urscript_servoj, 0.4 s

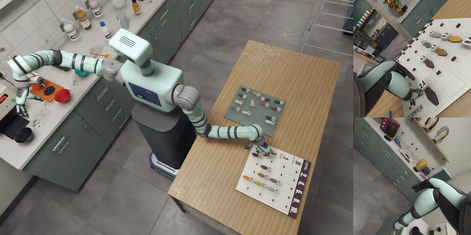R joints 101 89 -55 95 133 -115 71, 441 -345 1428, 0 0 -100, 100 0 0, 81, tips 13 -10 103, 18 89 104, 3 90 105. L joints 2 12 101 107 36 -102 23, -20 680 936, 3 -5 -100, 1 -100 5, 17, tips 12 -19 104, 13 -59 106, 5 -38 54. Torso joints 375. Base. Camera 553 593 2213, -39 -33 -86, -48 87 -12
servoj([1.7587, 1.5451, -0.9521, 1.6603, 2.3148, -2.0064, 1.2348]) # right
rq_move(0) # right
set_thumb([0.013, -0.010, 0.103]) # right
set_index([0.018, 0.089, 0.104]) # right
set_middle([0.003, 0.090, 0.105]) # right
servoj([0.0325, 0.2111, 1.7626, 1.8597, 0.6285, -1.7855, 0.3998]) # left
rq_move(200) # left
set_thumb([0.012, -0.019, 0.104]) # left
set_index([0.013, -0.059, 0.106]) # left
set_middle([0.005, -0.038, 0.054]) # left
set_torso([0.375])
set_base([0.000, 0.000, 0.0000])

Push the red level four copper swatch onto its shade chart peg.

servoj([-0.1307, 0.2682, 1.9192, 1.7822, 0.8223, -1.8412, 0.3190]) # left
rq_move(178) # left
set_thumb([0.012, -0.013, 0.104]) # left
set_index([0.013, -0.064, 0.106]) # left
set_middle([0.005, -0.037, 0.061]) # left
set_base([0.000, 0.000, -0.0003])
